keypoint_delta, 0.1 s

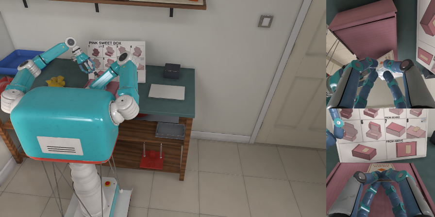R -371 864 1304, 14 29 95, 67 67 -30, 3, tips 0 -7 123, 9 0 121, 0 9 121, -7 0 122. L -453 810 1363, 49 86 -12, -31 30 90, 18, tips 0 15 123, 16 0 123, 0 -16 123, -16 0 123. Base. Camera 983, 2 63 77, 100 -3 0

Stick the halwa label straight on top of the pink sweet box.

R501510501504499499498493502t500502498i498500499m500498499r504500498 L532523523523487468512475461t500500500i500500500m500500500r499500500 B500500500
